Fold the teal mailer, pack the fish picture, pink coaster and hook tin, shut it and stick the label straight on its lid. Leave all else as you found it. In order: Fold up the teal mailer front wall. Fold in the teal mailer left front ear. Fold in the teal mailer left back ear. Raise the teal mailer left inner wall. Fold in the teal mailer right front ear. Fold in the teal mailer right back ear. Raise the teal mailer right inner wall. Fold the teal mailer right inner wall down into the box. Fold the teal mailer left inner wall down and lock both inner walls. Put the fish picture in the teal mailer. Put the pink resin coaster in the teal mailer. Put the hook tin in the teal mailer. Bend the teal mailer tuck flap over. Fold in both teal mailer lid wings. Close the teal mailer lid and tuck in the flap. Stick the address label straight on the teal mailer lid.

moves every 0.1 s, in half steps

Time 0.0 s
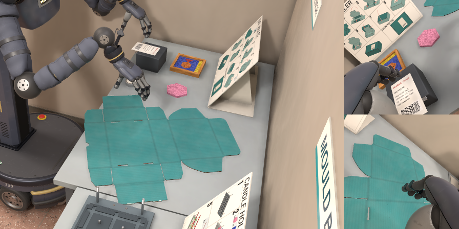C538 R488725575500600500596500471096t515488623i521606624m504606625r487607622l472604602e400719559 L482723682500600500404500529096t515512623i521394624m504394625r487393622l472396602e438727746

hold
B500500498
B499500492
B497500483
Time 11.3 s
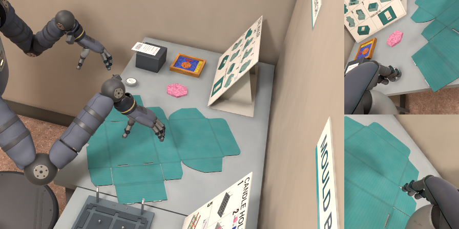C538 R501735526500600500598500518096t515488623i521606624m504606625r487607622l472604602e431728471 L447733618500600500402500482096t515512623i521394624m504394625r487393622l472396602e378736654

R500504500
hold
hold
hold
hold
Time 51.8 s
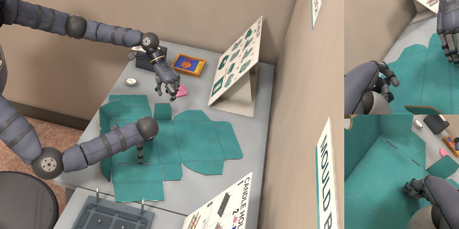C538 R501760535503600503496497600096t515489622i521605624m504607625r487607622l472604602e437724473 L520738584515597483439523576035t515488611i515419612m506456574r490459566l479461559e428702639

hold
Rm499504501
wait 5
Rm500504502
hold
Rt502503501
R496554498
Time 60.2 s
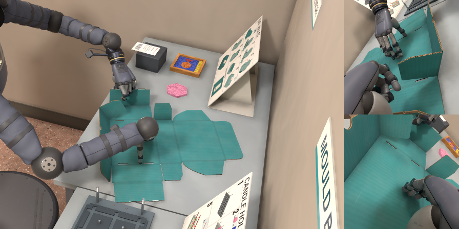C538 R501760535503600503496497600096t515489622i521605624m504606626r487607622l472604602e437724473 L477749593509599486453517587029t515488611i517432608m506456574r490459566l479461559e400712666

L504510507504500504500t500499500i500505500
L504510504504500504500i500505500
L504510504504500502500i500505500
L504510507504500502500t501500500i501505500
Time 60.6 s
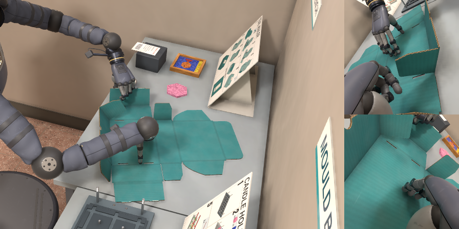C538 R501760535503600503496497600096t515489622i521605624m504607625r487607622l472604602e437724473 L476750594507599489453513587026t514488611i518437608m506457574r490459566l479461559e400712667

L504510507503500503500i501505500
L504508507504500504500i501505500
L504510507i500505500
Rm499504501 L504510507504500502500i500505500
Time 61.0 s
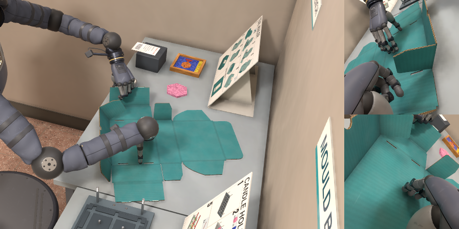C538 R501760535503600503496497600096t515489622i521605624m504607625r487607622l472604602e437724473 L475751596505599491453510587023t515488611i519443608m506457574r490459566l479461559e400711667

L502510506504500504500i500505500
L504506504503500503500t500498499i500501500
Lt501494498i501503497r500500499
Rm499504502 Lt501489498i502507495m500500497r500500497l500500498
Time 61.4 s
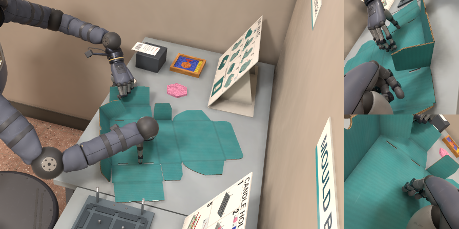C538 R501760535503600503496497600096t515489622i521605624m504607625r487607622l472604602e437724473 L475752596505600493453509588017t515484610i519447607m506457574r490459565l479461559e400711667

L509502498501500501500t501485497i502511493
L509484486507500505500t501487497m500500497r500500497l501500497
L511466474512500508500t502486493i502511495m500500497r500500497
L514458461516498509500t503483491m500500497r500500497l501500498
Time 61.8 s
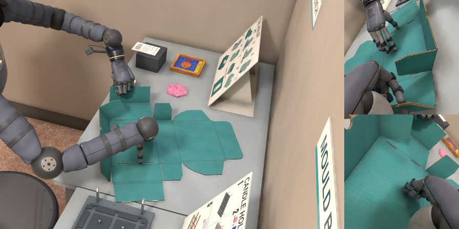C538 R501760535503600503496497600096t515488622i521605624m504606626r487607622l472604602e437724473 L475746594502600499453502588001t516473610i521459601m506456569r490459561l479460556e404709666

L515460454518498511500t502484490i501505499m500500497r500499498l500500498
L517466447518500511500i501506497m500500497r500499497l500500498
L518472442516500512500m500500497l500500498
Rm499505501 L519482437515498511500t504486488i502507495m500500497r500499497l500499498
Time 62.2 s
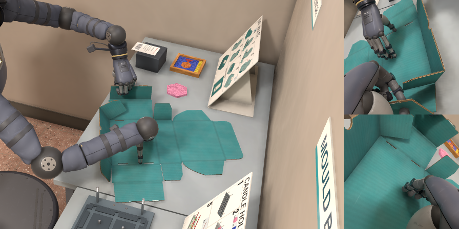C538 R501760535503600503496497600096t515488622i521605624m504606626r487607622l472604602e437724473 L476738585494599514453485587002t514473612i521458603m506453569r490458558l479460553e416703658

L521490433511498509500m500500497l500499498e553476445
Rm499505500 L521500436505498506500t505485487i502507494m500500497r500499498
L521510439t505485487i502506494m500500498l500499499
Rm500505500 L520518442497496503500
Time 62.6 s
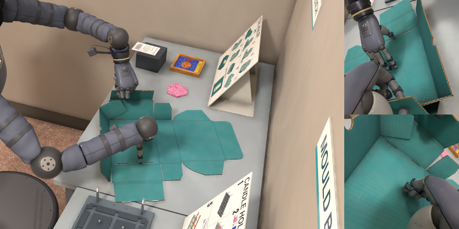C538 R500760535503600503496497600096t514489622i521605624m503606625r487607622l472604602e437724473 L477734573491597521454478586005t513473612i521457604m506449570r490457556l478459551e426698647

Rt503504501 L522524446m500502498
Rm501505501 L518528466
L515532490
Rm501504501
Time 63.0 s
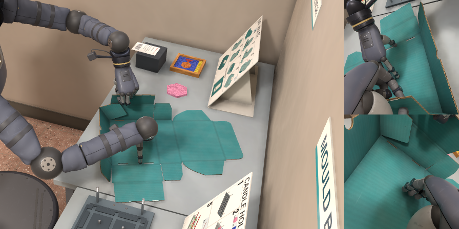C538 R501760535503600503496498600096t514489622i521605624m503607625r487607622l472604602e437724473 L478733566492597521454477586005t513472611i521456604m506448569r490457556l478459551e429697641

Rt504502500 L511532509
R499552501m502503501
L512534508
hold
Rt504503501
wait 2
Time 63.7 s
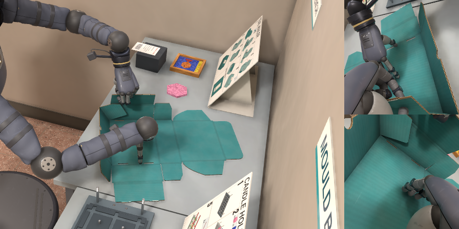C538 R501760535503600503496497600096t515488622i521605624m504607625r487607622l472604602e437724473 L478733567492597521454478586004t513472611i521456604m506448569r490457555l478459551e429697641

R497552500
Rt505503501m501503502
hold
R496552498 L511534506
hold
hold
L512534508
R497554500m502502501
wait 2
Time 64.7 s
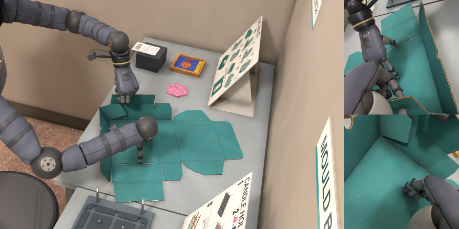C538 R501760535503600503496497600096t515489622i521605624m504607625r487607622l472604602e437724473 L478733566492598521454478586004t513472611i521456604m506448569r490457555l478459551e429697641

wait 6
Rm501502500
hold
Rm501501501
hold
hold
hold
hold
hold
Rm502501502
Rt504503500
hold
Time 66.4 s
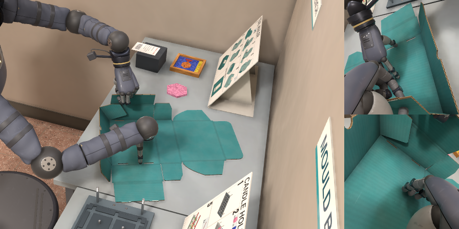C538 R501760535503600502496498600096t515489622i521605624m504607624r487607622l472604602e437724473 L478733566492598521454478586004t513472611i521456604m506449569r490457555l478459551e429697641

Rm502500502 Lt505486490i502507495m500502500
Rt504503501m502500503 L510532520t502493496i500503498m500501500
L508530536493496504500t500501500i500500501m500500501
L505528551491496502500t500502500i500499501m500501500
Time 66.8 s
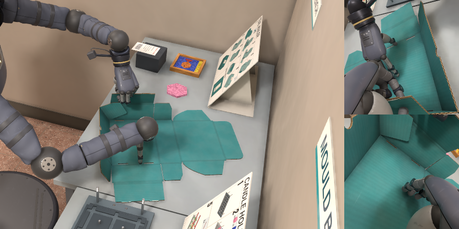C538 R501760535503600503496497600096t515488622i521605624m504607625r487607622l472604602e437724473 L478733569492598520454478586006t513473612i521456604m506448570r490457556l478459551e428698643

Rm501500502 L505522554489496499500t501503499i500497501m500501500
L504514550483498496500t501502498i499496500
L501508550476500492500t501505497i498486502m500502500r500502502l500501502
L500506554472500487500t500509495i497478502m500506503r500503504l501502505
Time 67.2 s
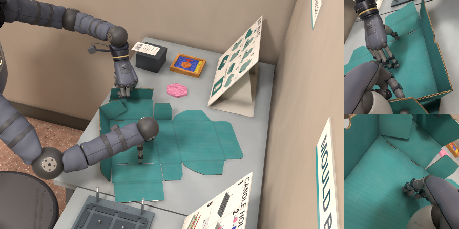C538 R501760535503600503496497600096t516488622i521605624m505606626r487607622l472604602e437724473 L477735579495599510453489587014t514478610i520450605m506449570r490457556l478459551e419702654

Rm499501502 L498504558471500486500t502507497m500505503r500502507l500501504
L498496555472498487500t502500498i498490501m500502501
L500486551475498487500t502495499i499496501m500502500r500500504l500500502
L502468541481500490500t501492500
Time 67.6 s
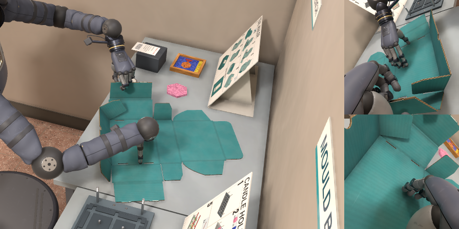C538 R501760535503600503495497600096t516488622i521605624m505606626r487607622l472604602e437724473 L476733590506599490452512587024t516481607i517431607m506454572r490460563l478460556e405706666

Rm499501501 L502450530488502495500r500500502
Rt502504501 L505458517493500498500t501497500m500501501r500500502l500500502
Rm498501501 L507484507m500501502
L508502500
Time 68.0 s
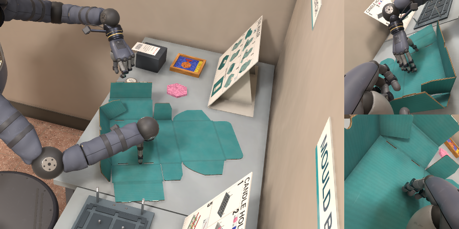C538 R501760535503600503495497600096t516488622i521605624m504606625r487607622l472604602e437724473 L475724594510598484453519586017t517476607i517431608m506456574r490460566l478460558e402704670

Ll501501501
hold
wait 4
Lt500501501i500498503m500500501
Lt501507509i499491511m500499513r499500503l500500502
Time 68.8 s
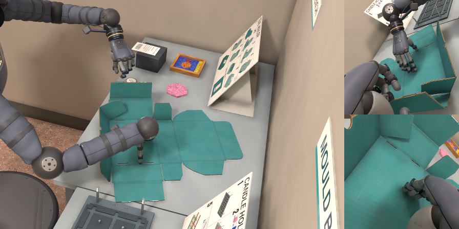C538 R501760535503600503495497600096t516488622i521605624m504606625r487607622l472604602e437724473 L475725594510598484453519586019t517476608i517429610m506457576r490460566l479461559e402704670

Lt501519517i501477517m499489534r499497528l501503515
Lt500529515i502470512m498458546r496470552l498488540
Lt498527506i505477503m499445533r496445548l493454545
Lt497517499i502490499m499457514r498439523l492434523
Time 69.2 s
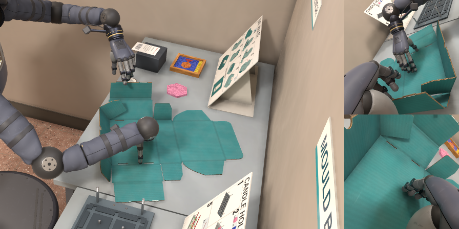C538 R501760535503600503495497600096t516488622i521605624m504606625r487607622l472604602e437724473 L475725594510598484453519586089t517508624i520397625m504410625r486419623l474432609e402704670

Rm499502502 Li502497499m500478501r501468503l493451501
Li501497499m500489500r501485498l500479493
Lr501494499l501493496
Lm500497500l501497498
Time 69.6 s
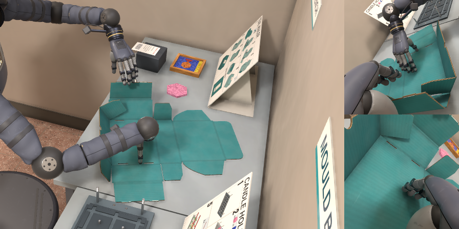C538 R501760535503600503495497600096t516488622i521605624m504606625r487607622l472604602e437724473 L475725594510598484453519586096t515512623i521395625m504394626r487394622l472397602e402704670

Ll500498499
R495550497 L510506499
R497516500493502507500m498502502 L525502467507500505500
R500472500493506507500 L543496427514500509500e578480444
R504428502496508504500t501500500m500501501 L554492401518500511500e600470419
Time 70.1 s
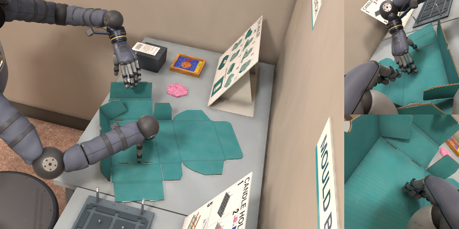C538 R501759535500600501497499600096t518491623i521605624m502608627r487607622l472604602e437724473 L479725587506599488452513587096t515512623i521395625m504394626r488394622l472395602e410703664

R504394499500508500500t498497500m501499499 L550490397519500510500e596466406
R483396483506512498500 L540502400518502508500
R465410464513518497500t498498500 L535522407514506506500
R449442443520522498500m501499499 L527556422510508505500
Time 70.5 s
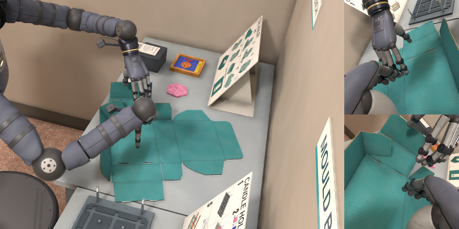C538 R498737532502600505506494600096t516488623i521605624m503607626r487607622l472604602e437720466 L489725567499600501454499589096t515512623i521395625m504394626r488394622l472395602e428697644

R440466430524524497500 L518580439506510500500
R432482427527526495500 L508594461501510499500
R429486426527526495500e381526421 L501594477
R429488426529524496500e374522433 L499594490499502499500
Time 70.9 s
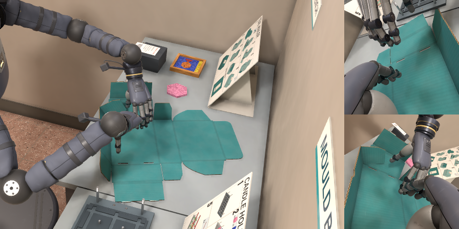C538 R485731517508597524524475594096t516488623i521606624m504606625r487607622l472604602e416725448 L491743557498600504459496591096t515512623i521395625m504394626r488394622l472395602e429704634

R433488428527522497500e373518447 L500592497
R453494451517516498500 L500580500
R481500479 L500562500
L501546501
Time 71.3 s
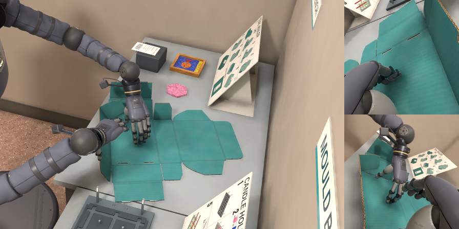C538 R475729507514593535534462586096t516488623i521606624m504606625r487607622l472604602e398727441 L491759556499600503460497591096t515512623i521395625m504395625r488394622l472395602e426711631

L501542504
L500550506m499498501
L500560506m498497502
L498560507
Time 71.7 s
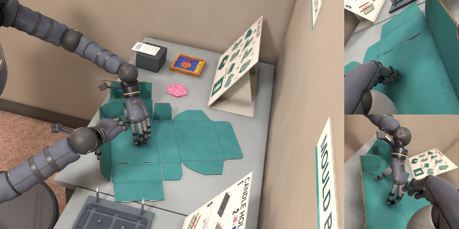C538 R474729507514593534534463587096t516488623i521606624m504606625r487607622l472604602e398727441 L492761556503600498460503591096t515514622i521395625m506397623r488394622l472395602e425713632

hold
R510506499 L498560510512500511500t500497501m497495503
Lt500496501i501498499m497494503
Lm497493503
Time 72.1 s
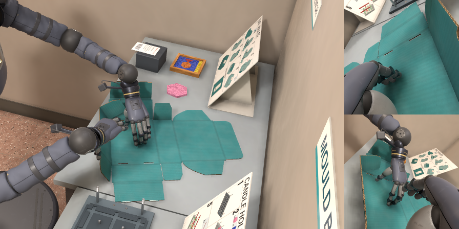C538 R474729507514593534534463587096t516488623i521606624m504606625r487607622l472604602e398727441 L492761555503600498460503592096t515515622i521396625m505398623r488394622l472395602e425713632

Lt501495502i501497499m496492504
Lt501494503m496491504
R514508498 L498560510t501493502i501496498m496490503
R518510500501500501500 Li500499500m496489502
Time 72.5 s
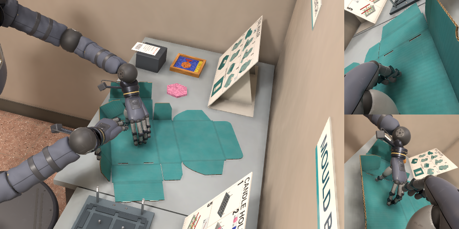C538 R474729507514593534533463587096t516488623i521606624m504606625r487607622l472604602e398727441 L492760556504600497460504592096t515513622i522394624m505397625r488394622l472395602e425714632

R518510500 Lt500495502m495489502
hold
Lt500495502m495489501
Lm495489500
R513508497 Li500501500m495488500
hold
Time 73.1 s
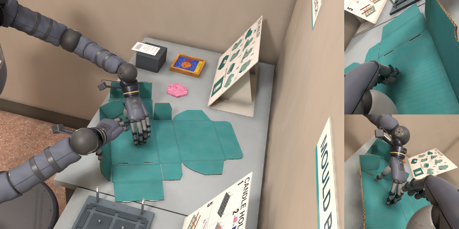C538 R475729508514593535533462586096t516488623i521606624m504606625r487607622l472604602e399728441 L491760556504600497460504592096t515512623i521395624m505396626r488394622l472395602e424714632

Lm494487499
hold
Ri499500500m500494500r500499500 Lm494487499
Ri497500500m500467495r500480501l501492504 Lm494486499
Ri496500500m501445473r501448487l503463506 Lt501496501
Ri496500500m502451457r502439457l507439486
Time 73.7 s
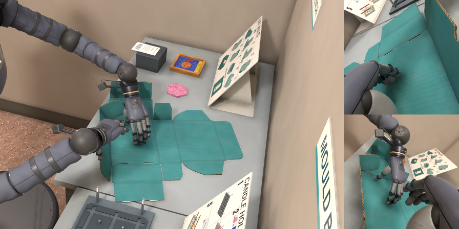C538 R475729508514593535533462586084t516488623i518606624m504569617r488579621l473589608e399728441 L491760556504600497460504592096t515512623i521395624m504396625r488394622l472395602e425713632

Ri497500500m502475462r502461448l506449460 Lm494486499
Rm501493480r502488463l504476457 Lm493485499
Rm500498493r501499489l500497472
Rm500499495r500500498l500500492
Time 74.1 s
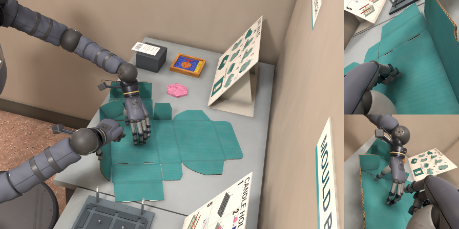C538 R475729508514593535534462586072t515488623i515606624m506544578r490540569l479538564e399728441 L492760556503600498460503592096t515513623i521395624m502390625r488394622l472395602e425713632

Rm500500496r500500498l501500498 Lt501494502m496491499
Rr500501497l500500498 Lm497497500
R508506500r500500498l500500498 L498558510
Rr500500499l500500499 Lt501492503i499500500m499506502
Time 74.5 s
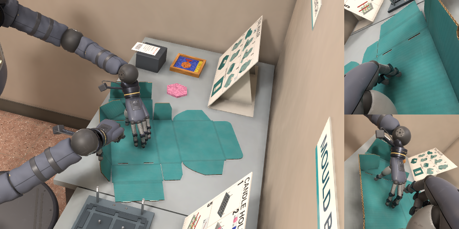C538 R475730507514593535534462586072t515488623i515606624m506544574r490540567l479538560e399728441 L492761556502600499460501592096t515514622i521394624m499380623r488394622l472395602e425713631

Rr500500499 Lt502491503m500508503
Rl500501499 Lm501511503
Lm501513504
Lt502491503m502516504
Lt501490503i499501500m503517504
Li499502500m503519504
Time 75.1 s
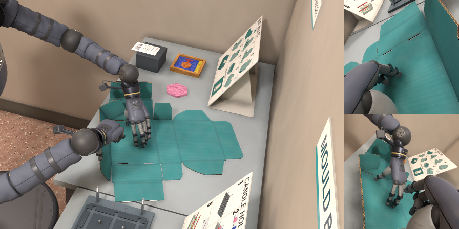C538 R475730507514593535534462586072t515488623i515606624m506544574r490540566l478539559e399728441 L492761555502600499460502592096t515515622i521395624m499382623r488394622l472395602e425713631

Lt501489503i499504501m504522504
Lt501488503i499505501m504523504
Lt501487504i498506502m504524504
Lt501485504i498508502m505524504
Li498509502m505524504
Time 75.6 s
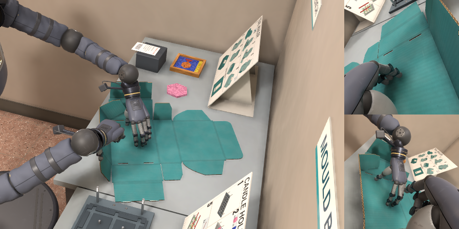C538 R476730507514593535534462586072t515488623i515606624m506544574r490540566l478539559e399728441 L492761555503600498460503592096t516516622i522397624m501389623r488394622l472395602e425713631

Lt501483504i498510502m505524504
Lt500483505i497511503
Lt500482505m504521505
R501510501t500511502i500494502 Lt500481505
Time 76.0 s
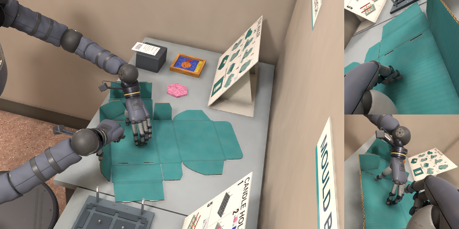C538 R475730507514593535534462586071t515489623i515606624m506544574r490540566l478539559e399728441 L492760555504600498459504591096t516515622i520401626m504395624r488394622l472395602e425713631

R487524506i500488502
R474536510i500488501 Lt499481505m503518504
R468542512t500505500i500496500 Lt499480505
R474546513i500497500 Li500506501m502518505
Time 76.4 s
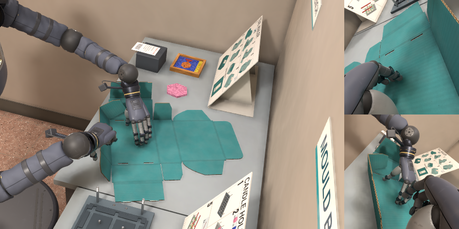C538 R469736510514593535534462586053t516500625i515594626m506544574r490540566l478539559e392730442 L492760555504600497459504591096t516514622i520402626m505395625r488394622l472395602e425713632

R487552512500502500500i499500500 Lt498480505i500505501
R504558510t500507501i500491501m500500499r500500499 Lm502518504
R522562507t499501500i500500499m501500500r499500500 Li501503500
R540552502t500507500i501495500m500500499r500500499 L494562508t498483504i501502500m502518503
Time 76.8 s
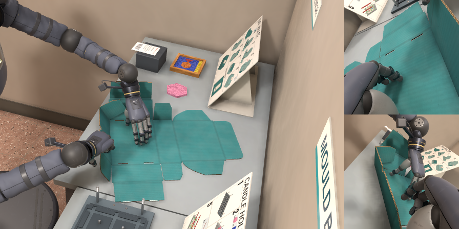C538 R469747512515593535534462586047t515504625i515589626m506544574r490540566l478539559e387734444 L492760556504600497459504591096t516512623i520404626m505394626r488394622l472395602e425713632

R554526495t500498499i500502499m500500501r500500501 Lm501518503
R563500495 Lt497484503i501501500
R565486504 Lt497484503m501517503
R561482515t499498500i500501500
